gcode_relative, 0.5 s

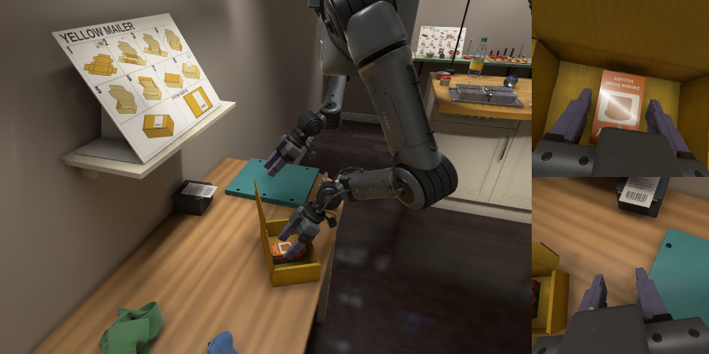R 225 -115 991, 63 21 -75, 33 -94 2, 40. L 156 140 868, 56 15 -82, 25 -97 0, 72. Base. Camera 147 919 1569, 8 -86 -51, -100 -9 0

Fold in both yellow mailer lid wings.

T2 G91 G1 X-7.0 Y-2.2 Z35.2
